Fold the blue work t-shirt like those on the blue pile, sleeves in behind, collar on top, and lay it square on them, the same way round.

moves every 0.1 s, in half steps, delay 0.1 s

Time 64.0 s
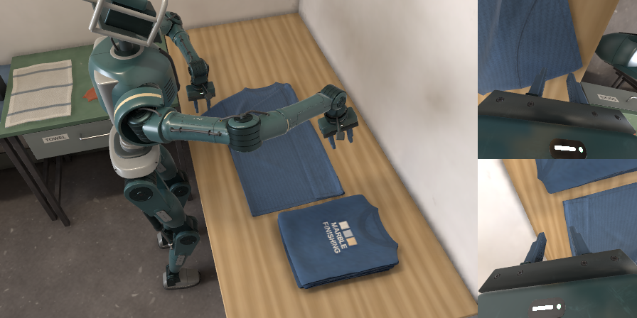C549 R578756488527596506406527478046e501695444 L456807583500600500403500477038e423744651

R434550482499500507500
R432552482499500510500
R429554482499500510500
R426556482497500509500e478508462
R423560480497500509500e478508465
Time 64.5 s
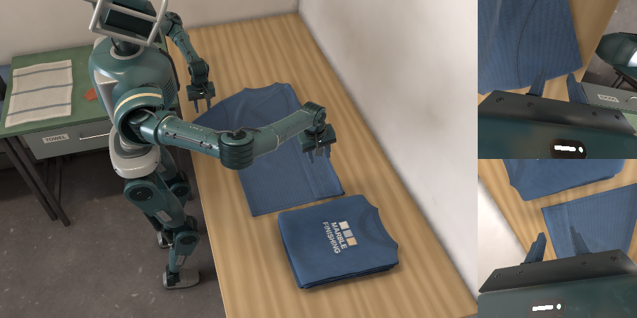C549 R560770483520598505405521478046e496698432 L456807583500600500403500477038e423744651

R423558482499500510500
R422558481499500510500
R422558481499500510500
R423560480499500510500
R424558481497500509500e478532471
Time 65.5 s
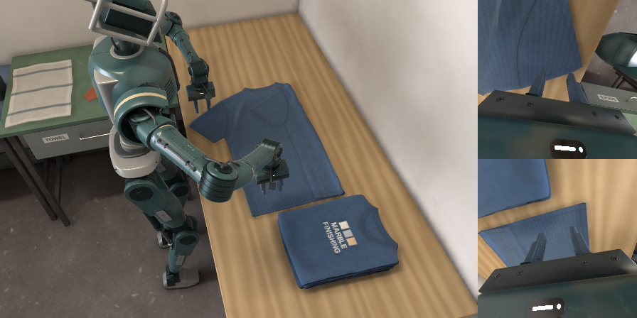C549 R521800473505600501403505478046e484709415 L456807583500600500403500477038e423744651

R447538486499500507500
R453536489
R460530490499500504500
R477518495
hold
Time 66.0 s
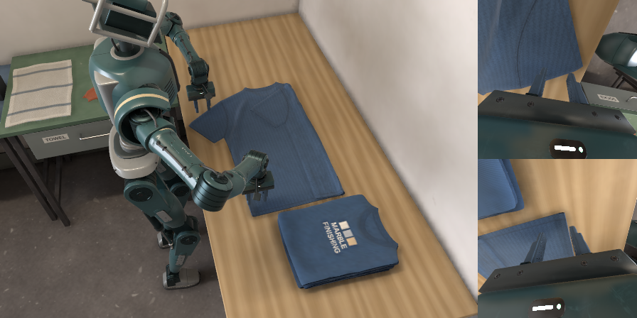C549 R509809470500600500403500478046e480714412 L456807583500600500403500477038e423745651

R500500500
hold
R500500500500500500494
R500506500 L494508497
R500514500 L490518493
R499520499 L487526490
R497524500 L486530489
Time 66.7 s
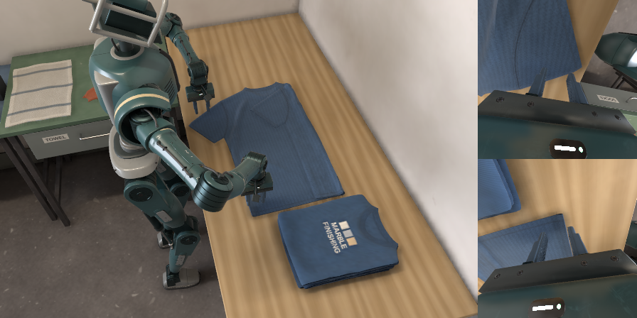C549 R508810469500600500403500478040e480715412 L455809583500600500403500477038e423746651

R499526501 L483534489
R497528500 L481536488
R499528499 L481534488
R497526500 L483532489
R499522501 L487528490
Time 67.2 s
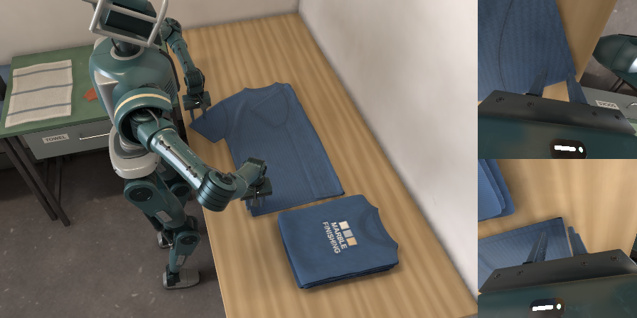C549 R508817469500600500403500478040e482718414 L450817579500600500403500477038e422751648

R500518500 L488522492
L493512496
hold
R500500500500498500500
L500500500
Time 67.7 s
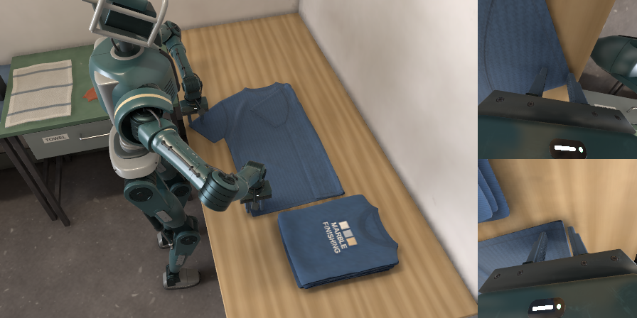C549 R508821469500600500403500478040e484719415 L448822578500600500403500477038e421753647

hold
hold
R499502501 L500502500
R500504500 L500506500
R500506500 L500506500
R500506500 L500506500
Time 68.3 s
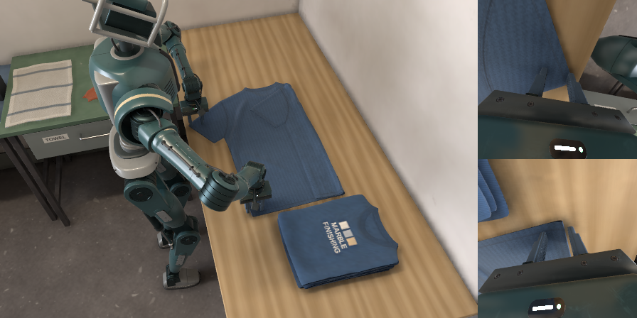C549 R508821469500600500403500477040e484719415 L448823578500600500403500477038e421753647

R500506500 L501506499
R500506500 L500506500
R500506500 L500504500
R500506500 L500504500
R500506500 L500506500
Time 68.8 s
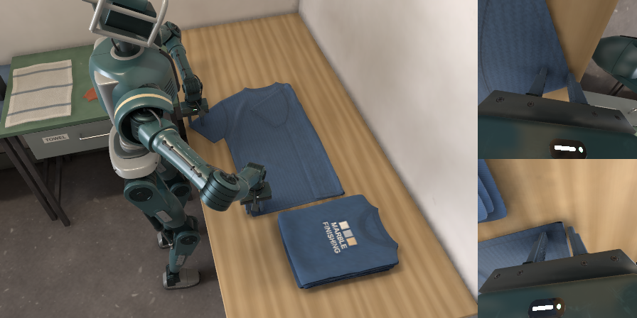C549 R508823470500600500403500477040e484720416 L448824578500600500403500477038e421754647

R500506500 L500506500
R500504500 L500506500
R500506500 L500506500
R500506500
R500506500
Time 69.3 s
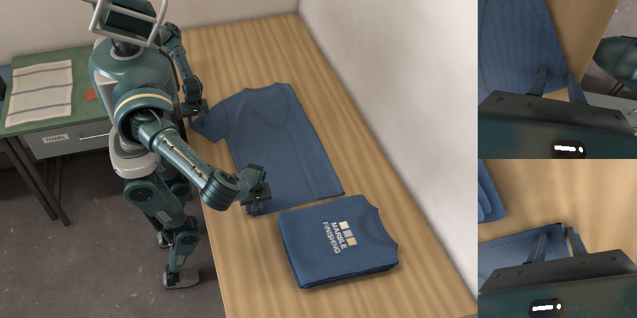C549 R508824470500600500403500477040e485721416 L448824578500600500403500477038e421754646

hold
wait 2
R499506499499500501460 L500504500501500501490
L500504500501500501490
L501504501500500500490
L499504501500500500490
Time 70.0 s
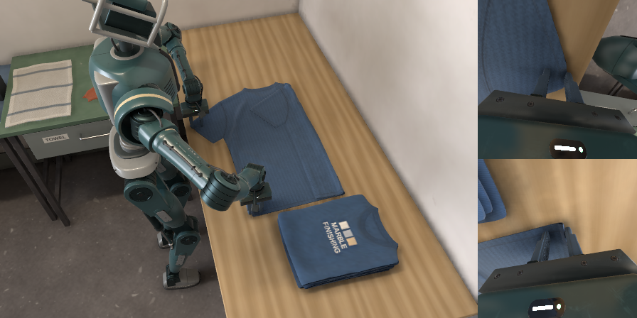C549 R508824470501600500403501477025e485721417 L448824577500600500403500477029e421754646

L499506501500500500490
L499504501500500500490
L501504501500500500492
L501506501
L501506501501500501495
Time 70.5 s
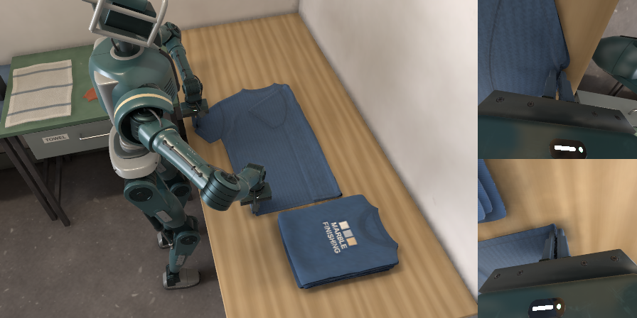C549 R508824470501600500403501477003e485721417 L448824577500600499403500477006e421754646

hold
L499504501
hold
hold
hold
L499506501
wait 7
L499504501
hold
hold
L501506501
hold
hold
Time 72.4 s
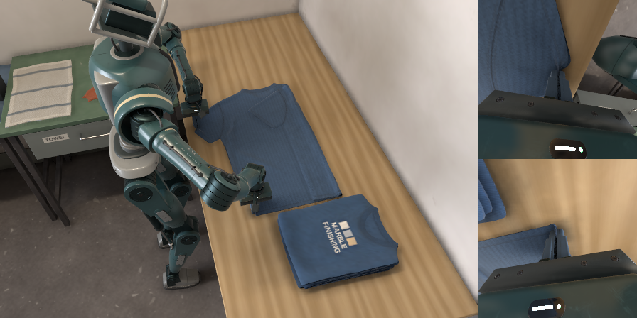C549 R508824470501600500403501477003e485721417 L448824577499600500403499477002e421754646

R499502499500502503500 L500496503501500499500
R499498499 L500484503
R499494499e493506496 L503474500
R499492499e490506493 L504468498
R501490499 L507464501
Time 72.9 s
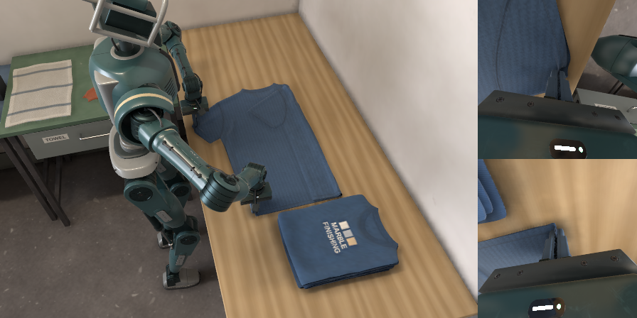C549 R508823470499600500403499478003e484721416 L448821578500600500403500477002e421753647

R503488500500500503500 L509460503
R504486501 L514456502
R504486501499500504500 L519454504
R506486503499500504500 L523452505
R509486503499500504500 L528450505
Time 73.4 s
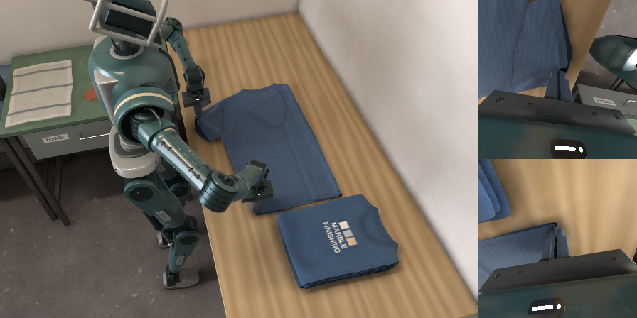C549 R509820470497600500403497478003e483720415 L452809579500600500403500477002e423749648

R510486501499500507500 L536452506
R510486501499500507500 L540452507
R511486502497500509500 L546454510
R513486504497500509500 L548456510499500499500
R516488504499500510500 L554458513
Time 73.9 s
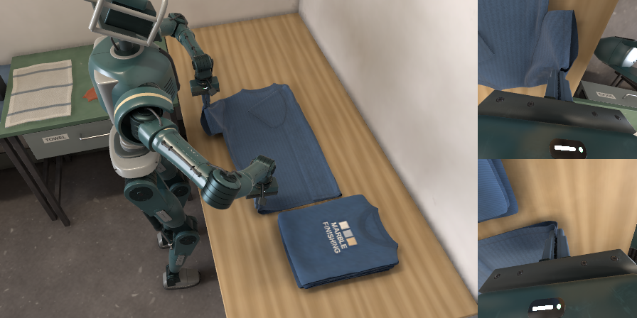C549 R511816470491600498403490478003e485719417 L462797581500600500403500477002e429745649

R514488502499500510500 L560462512
R514490502498500511500 L563466512
R516492504498500511500 L564472514
R519492504498500511500 L567476514
R519492504496500513500 L568482515
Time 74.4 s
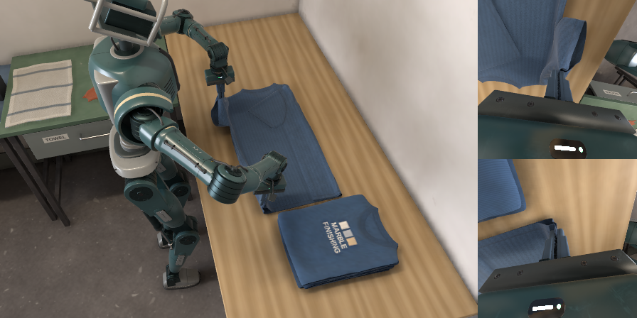C549 R515813471481598496404481478003e489719421 L478788585500600500403500478002e436740648

R517494502496500513500 L568486515
R516498504498500511500 L568492515
R516500504498500511500 L564496514
R516500504498500511500 L563500512
R516500504498500511500 L561504514
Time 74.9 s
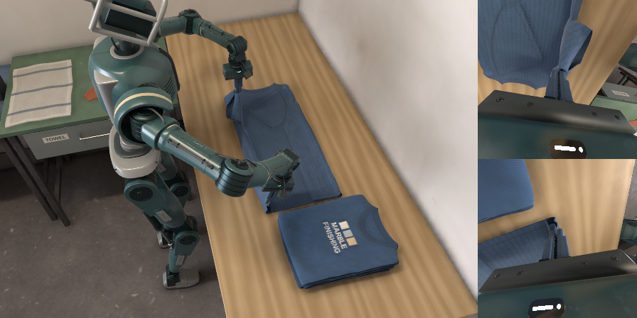C549 R520812472471595493407470479003e493720427 L496785588500600500403500478002e444738644

R514500502499500510500 L557508512
R513502501497500509500 L551510513
R513502501499500507500 L547510511e521494487
R510502504499500507500 L541512509e519492488
R509504503499500507500 L536514506e515500487
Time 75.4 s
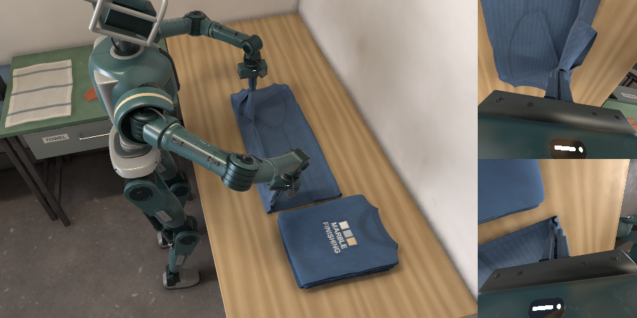C549 R523812473463593492410462479003e497722433 L510788592500600501403500478002e451738640

R507504501497500506500 L530512506e512502487
R506502500499500504500 L524512506
L516506504
R501500501
L500500500
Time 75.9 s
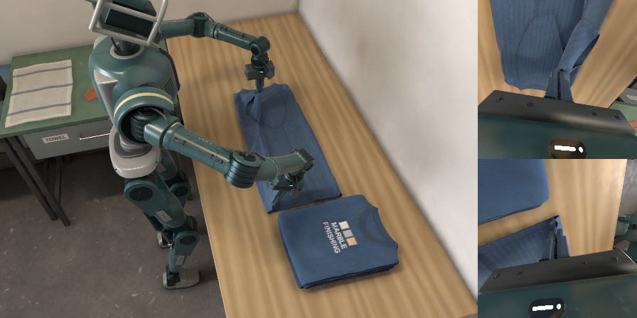C549 R525813473459591491411458480003e499723436 L516790593500600501403501478002e454738637

hold
hold
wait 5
R503500500499500501500 L510504501499500501500
R507500501 L521508504
R509502503499498504500 L530512506497500500500
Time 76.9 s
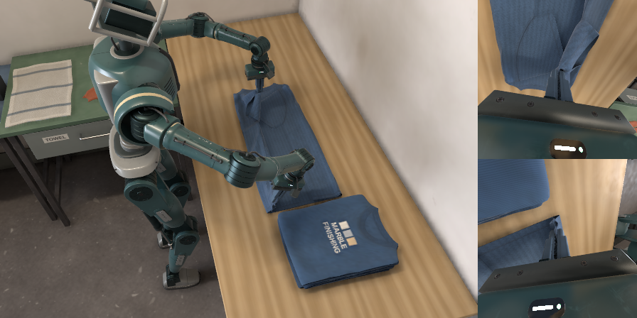C549 R525813474459591491412458480003e499724437 L517791594500600500403500478002e455738636

R510504501499498507500 L533518509
R510506501499500507500 L536524509
R511506502497500506500 L536528509
R510508501497500506500 L536532509
R510510501499500504500 L536536509
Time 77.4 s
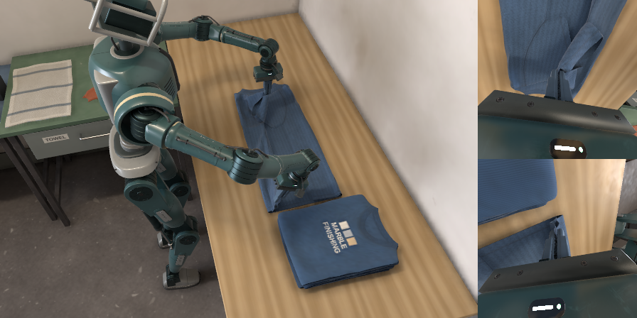C549 R528814474455589489414454480003e501726442 L525796596500600499403500478002e459739631

R510512501500500506500 L534540507
R509510503500500506500 L531540508
R507510501499500504500 L527542509
R507512501497500503500 L524544506
R506512500 L520542505
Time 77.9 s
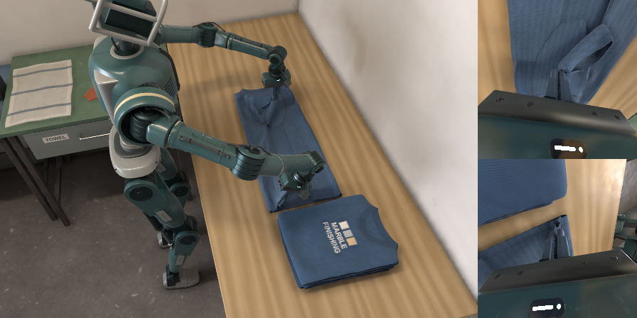C549 R530817475451586489416450480003e502730448 L533806598500600499403499478002e463741624

R506512500500500503500 L516540504
R506510500 L510538504
R503510503 L509534503
R501508501 L506528503
R501506499 L504522501
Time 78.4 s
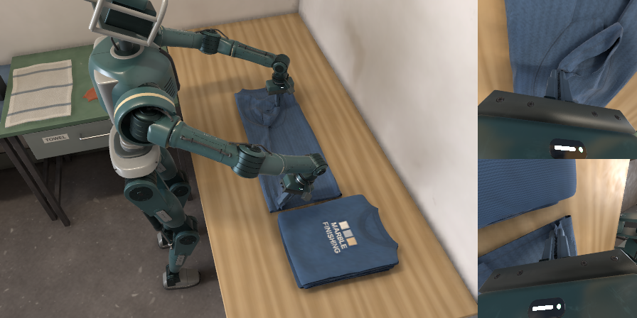C549 R531820475449585488417448481003e503733452 L537818599500600499403500478002e466745616

R501504499 L500514500
hold
L500500500
hold
hold
R500500500499500501540 L500500500500498500540
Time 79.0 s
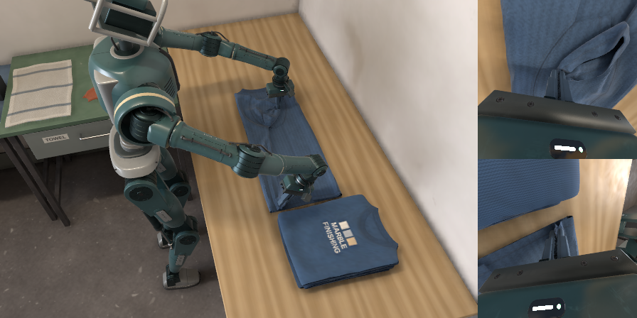C549 R532821475449585488417448481003e503733452 L537820599500600500403500478002e466746615

R500500500499500501540 L500500500500498500540
R499498501500500500535 L500500500500500500539
R500498500500500500500 L500498500
R504496501 L503494500
R507494501 L504492501
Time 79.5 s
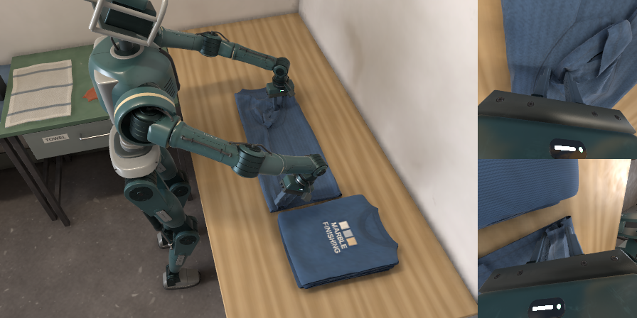C549 R532820475449585488417448481036e503733453 L537820599500600500403500477032e466745615

R509490503501500499500 L506488500
R511482502501500496500 L506482500501500499500
R511470502502500489500 L504470498
R511460502502500483500 L503462497501500496500
R508446500505500477500 L503446494501500493500
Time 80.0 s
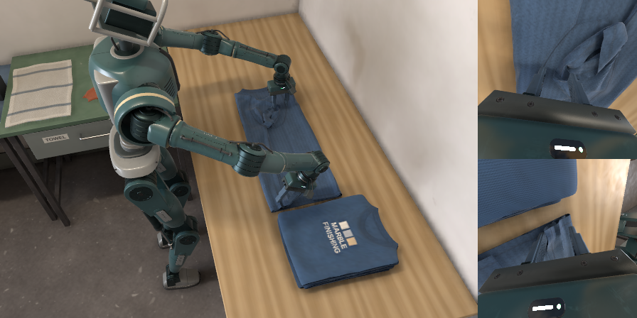C549 R534816476452587489415451480044e503730451 L539816599501600500403501477044e467744616

R503436500506500473500e481434427 L500434494e495474531
R493426499508500469500 L496424493503500494500e494468536
R484422499507500466500 L491422489501500493500
R483422498507500466500 L490424490501500493500
R484430499508500471500 L491432492501500493500
